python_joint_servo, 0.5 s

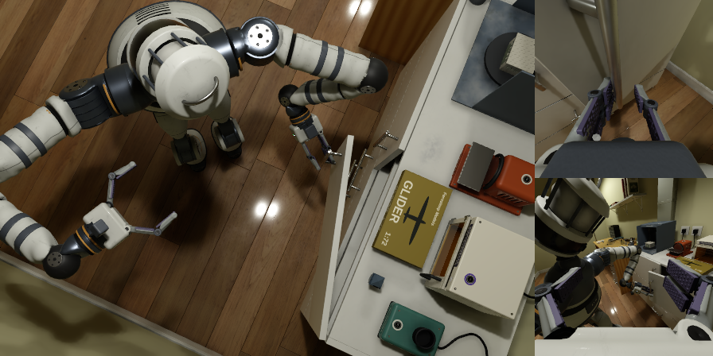R joints 157 62 60 102 15 -73 107, 324 -111 1120, -33 94 -7, 93 32 -17, 120. L joints 104 57 16 136 -33 95 -39, 320 321 637, 84 17 -51, 19 -98 -1, 34. Torso joints 372. Camera 533 50 2098, -15 6 -99, 36 93 0
right.servo_j([2.746, 1.075, 1.053, 1.788, 0.267, -1.279, 1.864])
right.gripper.move(0.120)
left.servo_j([1.814, 0.990, 0.286, 2.372, -0.571, 1.654, -0.688])
left.gripper.move(0.034)
torso.move(0.372)

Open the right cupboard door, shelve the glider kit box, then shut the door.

right.servo_j([2.748, 1.076, 1.054, 1.789, 0.267, -1.279, 1.865])
left.servo_j([1.787, 0.996, 0.262, 2.389, -0.618, 1.685, -0.686])
left.gripper.move(0.036)
